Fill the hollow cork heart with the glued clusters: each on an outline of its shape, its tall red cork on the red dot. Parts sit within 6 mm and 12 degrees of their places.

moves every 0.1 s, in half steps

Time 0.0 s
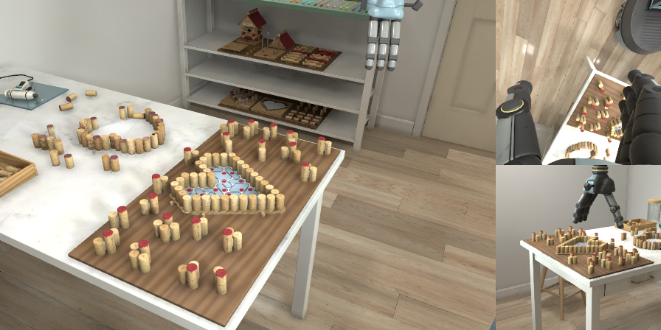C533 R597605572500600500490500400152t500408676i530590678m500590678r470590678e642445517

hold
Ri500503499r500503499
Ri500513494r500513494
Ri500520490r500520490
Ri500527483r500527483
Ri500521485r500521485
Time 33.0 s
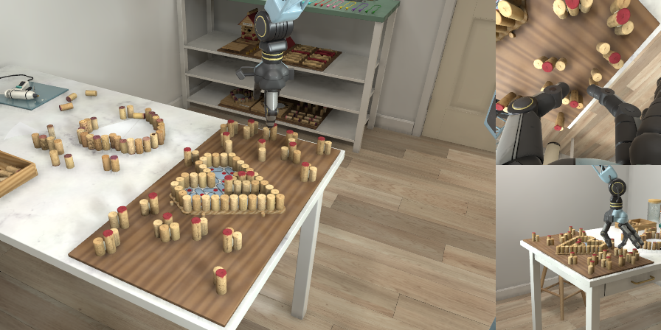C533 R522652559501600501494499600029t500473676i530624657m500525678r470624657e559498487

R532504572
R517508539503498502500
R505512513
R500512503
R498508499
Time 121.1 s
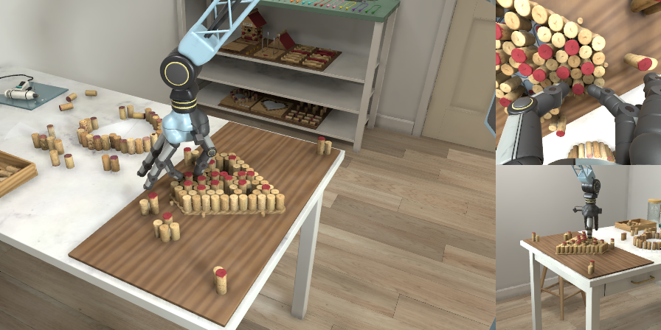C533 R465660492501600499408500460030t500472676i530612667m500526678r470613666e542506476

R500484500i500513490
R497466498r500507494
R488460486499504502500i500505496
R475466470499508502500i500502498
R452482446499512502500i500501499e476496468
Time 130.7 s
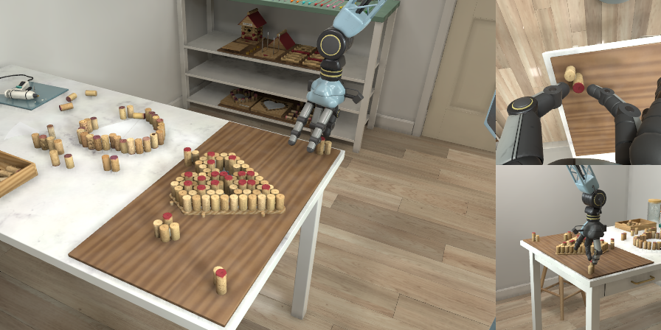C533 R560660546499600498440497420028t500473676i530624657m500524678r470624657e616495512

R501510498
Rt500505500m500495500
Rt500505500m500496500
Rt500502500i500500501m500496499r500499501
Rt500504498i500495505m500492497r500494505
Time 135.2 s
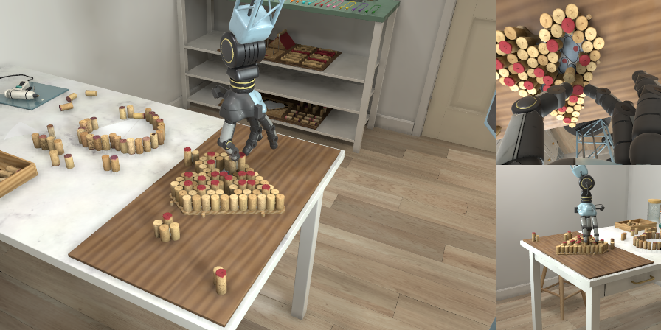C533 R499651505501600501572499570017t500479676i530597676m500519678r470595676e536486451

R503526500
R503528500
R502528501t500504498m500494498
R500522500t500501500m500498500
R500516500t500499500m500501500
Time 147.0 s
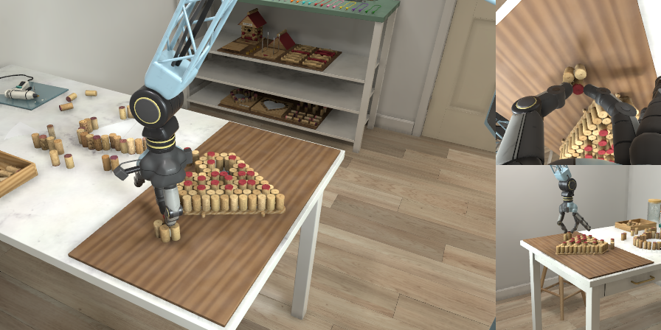C533 R458661452499600502454498589017t500478676i530621660m500519678r470621660e521497428

R500482500t500506498i500492506m500491497
R500462503i500492506r500492506
R504436508i500492506r500492506e524452505
R510422520500502500500i500492505r500492505e533440512
R524432549500506500500i500492505r500493505
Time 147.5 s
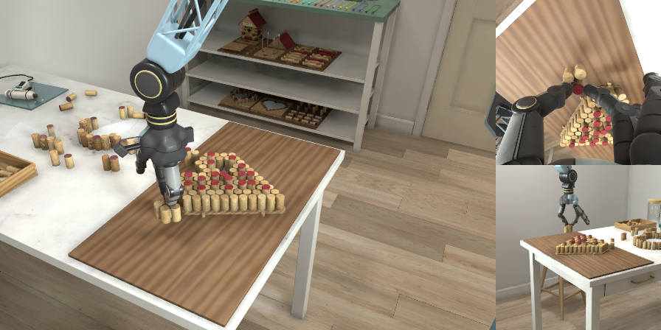C533 R459646455499600503455497589016t500479676i530608669m500518678r470608670e526487429

R538454581500510500500i500492505r500495503
R549480604500512500500i500492505r500496502
R553494612500512500500i500493504r500499500
R556500614498512499500r500497501
R555500615498514499500r500495502
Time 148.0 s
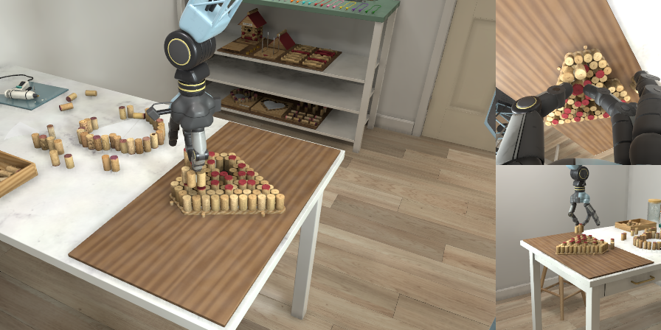C533 R471642480499600503464497593016t500479676i530599675m500518678r470604672e534482444

R555500615500514500500
R555500613501512498500i500498500r500494503
R551500605501512498500
R544500593500512500500i500498501r500496502
R530502561
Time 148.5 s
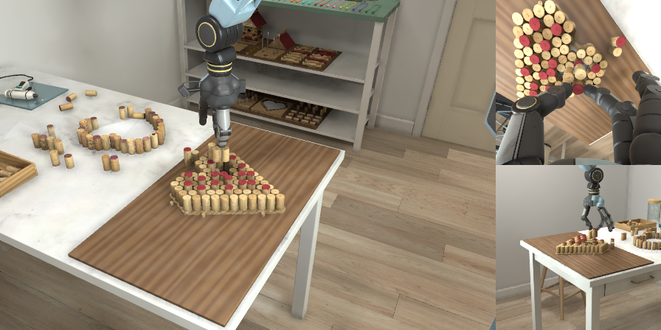C533 R486643511500600502476498597016t500479676i530596676m500518678r470596676e542484460

R517504532502504501500
R506508509
R500508503
R500506500
hold
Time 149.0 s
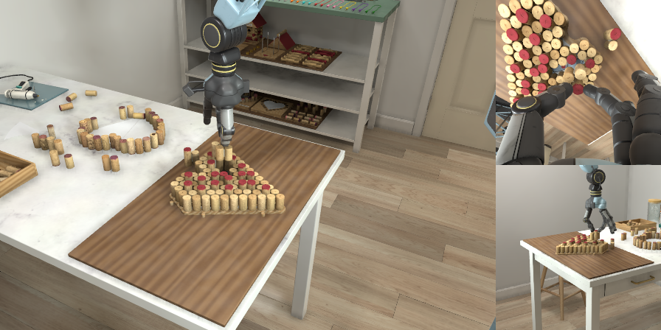C533 R488644514500600503477497597016t500479676i530596676m500518678r470595676e543486463

hold
hold
R499504502500498500500
R499510502
R500518500
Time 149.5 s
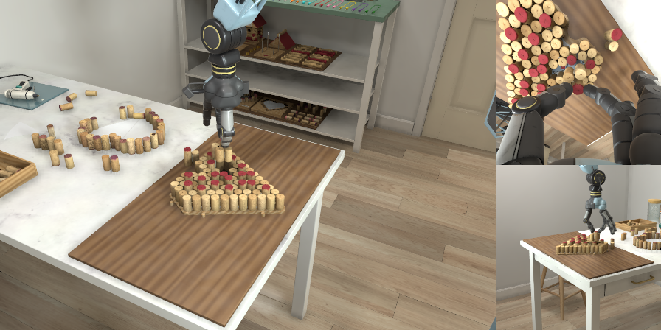C533 R487646514500600503476497597016t500479676i530596676m500518678r470595676e543487463

R500522500
R501526498
R501528498
R499528502502498501500
R498528503
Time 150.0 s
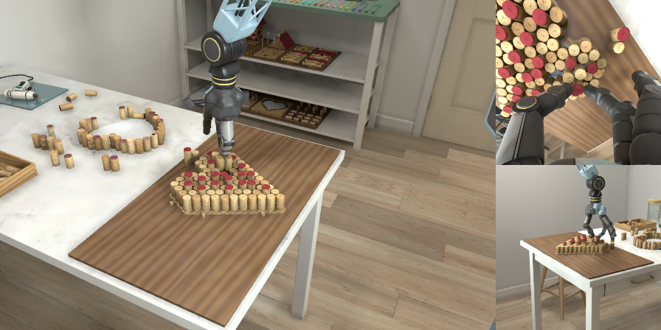C533 R487653514499600503476497597016t500479676i530596676m500518678r470595676e541492465

R500530503
R502528501500498500500t500504499i500499500m500493498
R500522500t500501499m500498499
R500516500t500499500i500501500m500501500e500512510
R500508500i500501500
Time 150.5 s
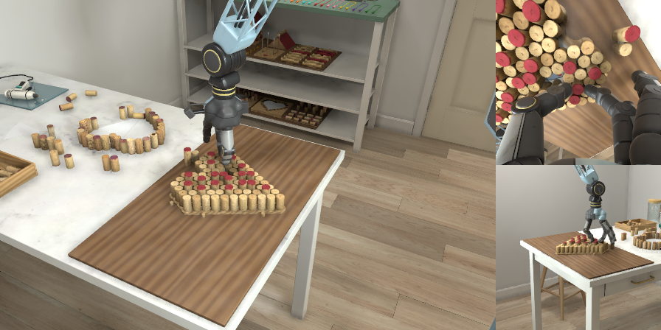C533 R487659514499600503475497597018t500478676i530595676m500519678r470595676e540497467

Rt500499500m500501500
R500500500t500499500m500501500
Rt500497500m500503500
Rt500494500i500509495m500505500r500510495
Rt500495500i500516491r500517491
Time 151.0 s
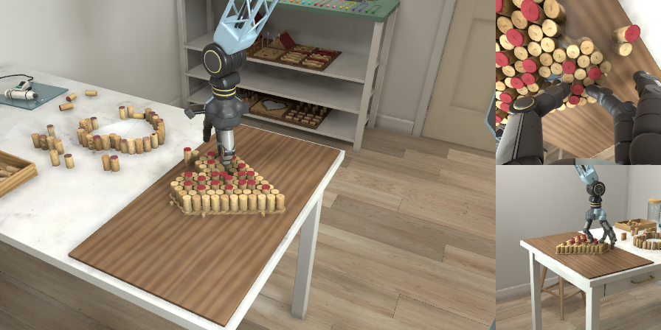C533 R487660514499600503475497597027t500474676i530601674m500524678r470601674e540497467

Rt500498500i500520487r500519489
R500496500i500516489r500515490
R500482500i500513490r500510492
R497468500i500508493r500507494
R483462507500498500500i500505496r500505496
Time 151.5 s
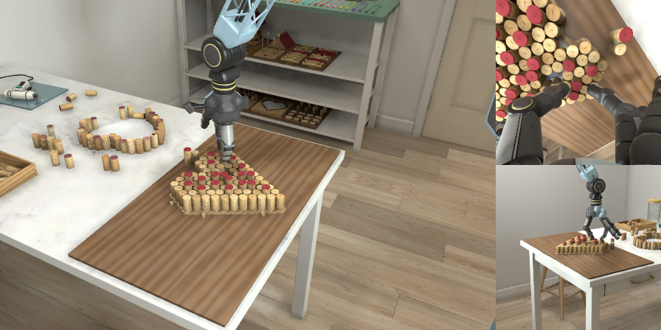C533 R487655515499600504475496597030t500472676i530622659m500525678r470619662e541494466

R465468514498494499500
R436482528498488499500i500501499r500505496
R414494537498484499500r500503497
R409502541500484500500i500501499
R416502538500486500500i500504496r500502498
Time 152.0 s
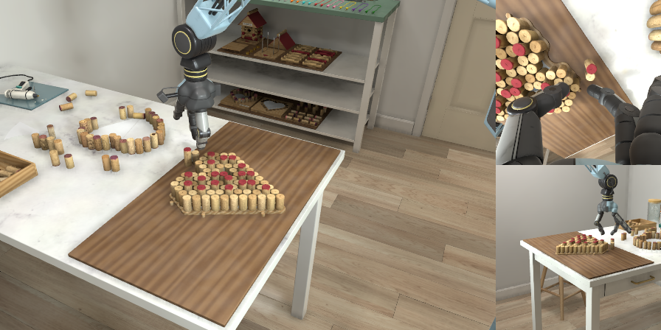C533 R467652523500600502463498593029t500472676i530622659m500525678r470622660e537504468

R443504525502490501500i500504496r500504496
R471508514
R489512505500498503500
R496512502i500504496
R500510500r500503497
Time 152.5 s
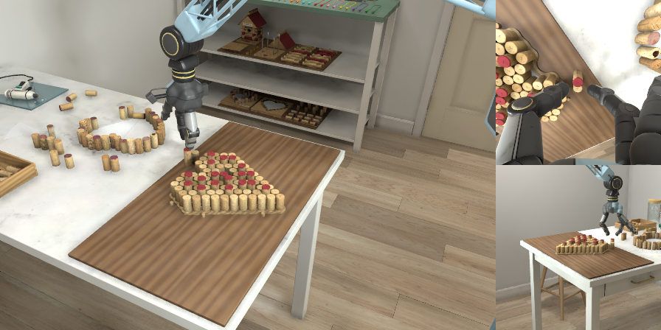C533 R461654526499600502459498591030t500472676i530622660m500525678r470622660e535514470

hold
hold
Rr500505496
R500502500
R500510500500502500500r500503497
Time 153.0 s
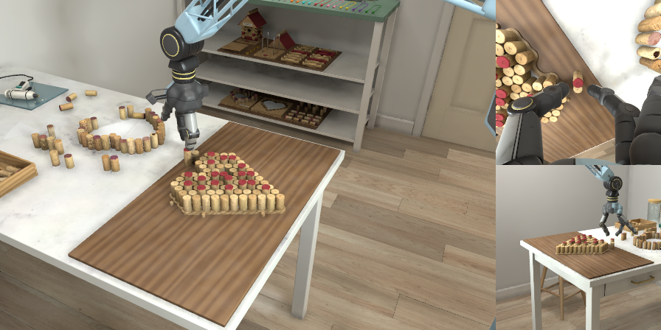C533 R461655526499600502460497592030t500472676i530622660m500525678r470625657e535514470

R500520500501504498500
R500528500
R500526500500502500500t500502500i500503497m500498500
R500518500t500505500m500494500
R500510500
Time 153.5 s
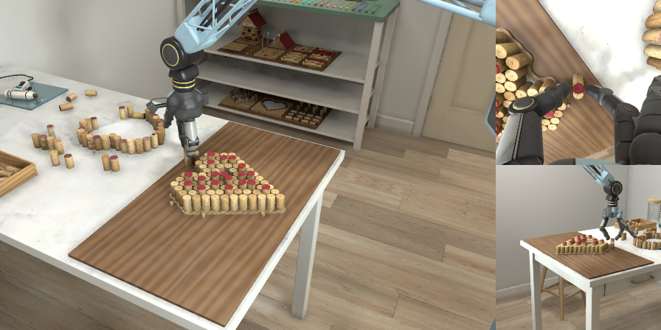C533 R461661526500600502462498592023t500475676i530621660m500522678r470625657e533519470

Rt500505500m500494500
Rt500505500
Rt500502499i500503497m500495498r500498502
Rt500504498i500499500m500491496r500493506
R500496500t500504498i500495504r500493506
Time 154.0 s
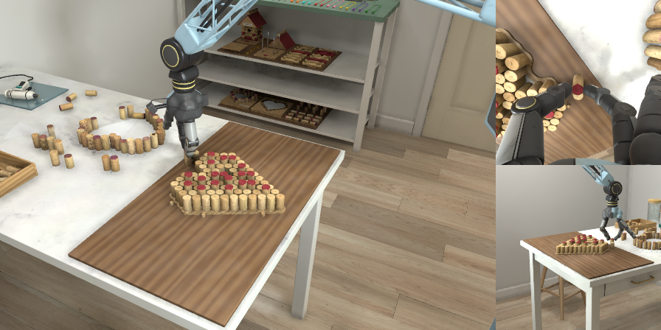C533 R461661526500600503462497592017t500477676i530619662m500518678r470623659e533520470

R500482500t500506498i500493505m500491497r500492506
R501462498i500495504m500492498r500492506
R504436498500506500500i500497502r500492506
R510422493500514500500r500492505
R523432482500534500500r500492505
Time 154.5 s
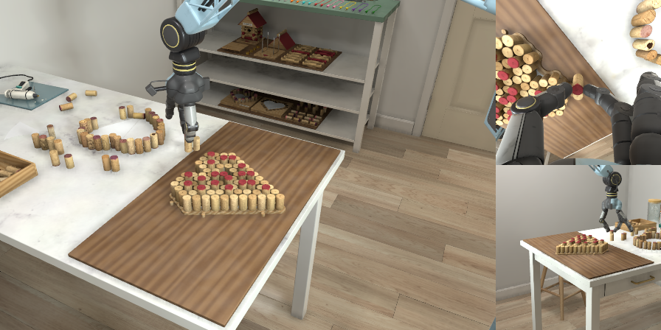C533 R462647525499600503470497595017t500478676i530606671m500518678r470609669e535509468

R534454470498556499500i500501499r500492505
R541478463498570499500r500492505
R547494462498576499500r500492504
R551500460500580500500
R551500460501580498500e493464455
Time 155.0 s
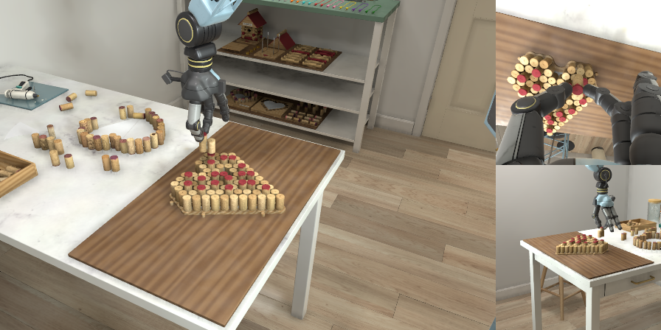C533 R475643515501600503538497593017t500478676i530603673m500518678r470598675e534494456

R550500457500580497500r500496501
R549500459498578499500
R546500464500572500500
R540498467500564500500
R528502478498544499500
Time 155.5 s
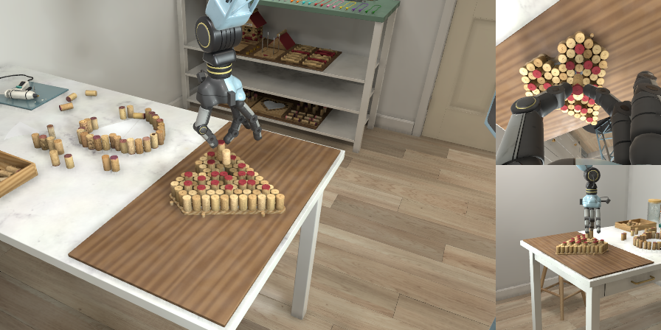C533 R487643505502600501587498549017t500478676i530603673m500518678r470594676e533486445

R514506488500524497500
R505508496
R501508498
hold
R500502500
